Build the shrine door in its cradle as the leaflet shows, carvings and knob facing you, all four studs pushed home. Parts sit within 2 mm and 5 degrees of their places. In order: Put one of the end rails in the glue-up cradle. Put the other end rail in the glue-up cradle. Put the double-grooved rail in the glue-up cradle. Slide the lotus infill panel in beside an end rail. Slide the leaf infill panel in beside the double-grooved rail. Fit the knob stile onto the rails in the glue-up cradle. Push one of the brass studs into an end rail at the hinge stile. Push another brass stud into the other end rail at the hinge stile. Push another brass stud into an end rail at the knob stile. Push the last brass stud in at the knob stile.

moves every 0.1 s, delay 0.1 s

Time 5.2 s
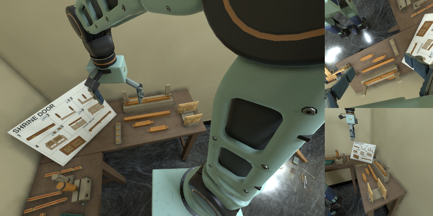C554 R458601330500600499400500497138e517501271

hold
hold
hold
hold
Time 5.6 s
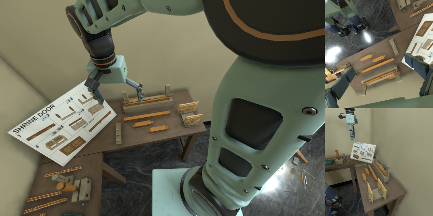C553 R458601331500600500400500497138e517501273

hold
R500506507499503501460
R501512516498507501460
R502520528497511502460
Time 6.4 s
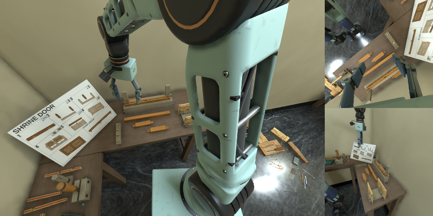C553 R459613348493600493402495522078e510505286

R505530541496517505471
R505530540496516505500
R506530539497516505500
R505531538497517505500
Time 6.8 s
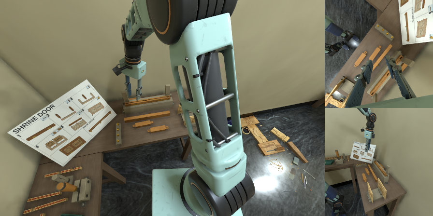C553 R461625363486598489410492543041e506514302

R504531537497517506500
R504532537497517506500
R505531537497516506500
R505531536496516506500
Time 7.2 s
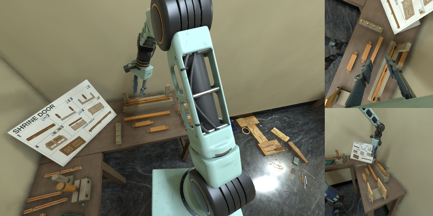C553 R463640382474596488427489567041e505525318

R505531535496517506500
R505531535497517506500
R504530534497517506500
R504528533497517506500
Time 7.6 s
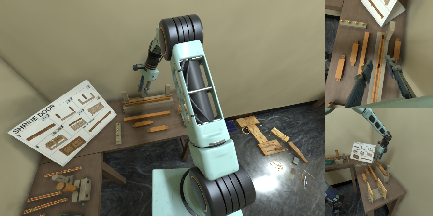C553 R466654397464593489446489584041e508540331

R504526531497516506500
R502524530497516506500
R500521527497516506500
R497516522498515505500
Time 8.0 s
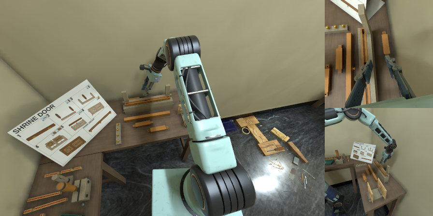C553 R467666410454589493469491595041e512555341

R494511516498513504500
R495506509
R498502503500503501500
hold
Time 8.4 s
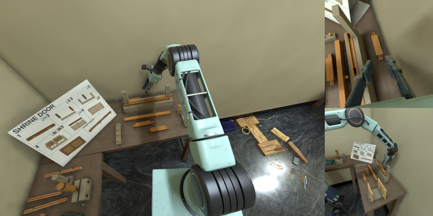C553 R466670416450586498483493598041e514563344

hold
R493504499
R485508498
R477513497
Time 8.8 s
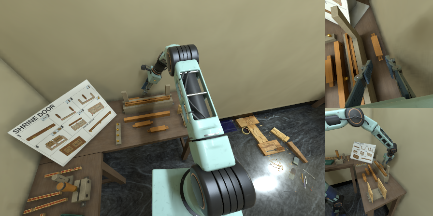C553 R464671416449586498484493599041e513563344

R472515497
R470517496
R470516496
R469517496501501500500
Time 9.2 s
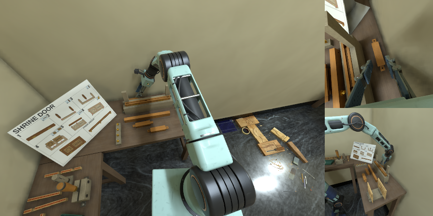C553 R452677414449586498484493598041e507569344

R470517497
R477520497
R486522498
R493521499
